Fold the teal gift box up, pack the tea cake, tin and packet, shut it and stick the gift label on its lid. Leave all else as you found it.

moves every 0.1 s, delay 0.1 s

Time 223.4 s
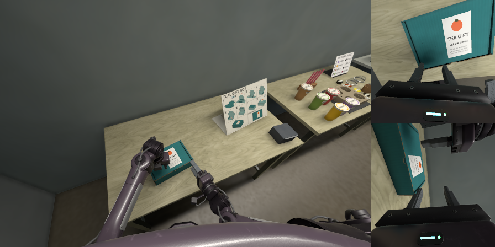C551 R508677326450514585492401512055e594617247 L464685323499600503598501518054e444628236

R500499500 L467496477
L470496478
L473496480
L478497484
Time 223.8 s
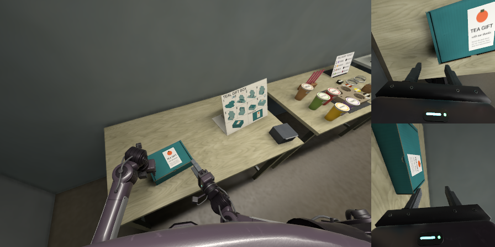C551 R509676327450514585493401512060e595616247 L450683313499600503598501518060e443628223

L487499491
hold
L500500499
hold
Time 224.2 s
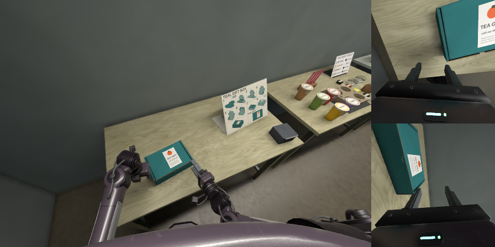C551 R509676327450514585493401512060e595616247 L446683310499600503598501518060e443628219

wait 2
R499499498
R499499497 L500500499
hold
R500500498
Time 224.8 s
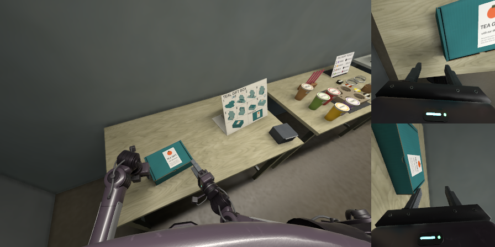C551 R508676326450514585493401512060e595616247 L446683310498600503598501518060e443628218

L500500499
hold
hold
hold
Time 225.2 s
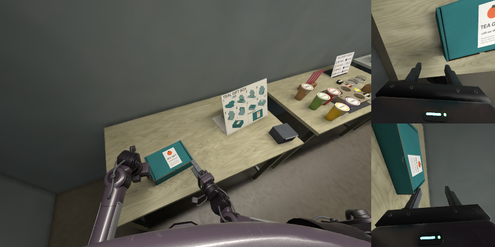C551 R509676326450514585493401512060e595617246 L446683310498600503598501518060e443628218

hold
hold
hold
hold
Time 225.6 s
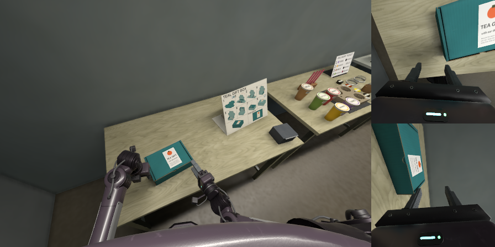C551 R509676326450514585493401512060e595617246 L446683310498600503598501518060e443628218

done
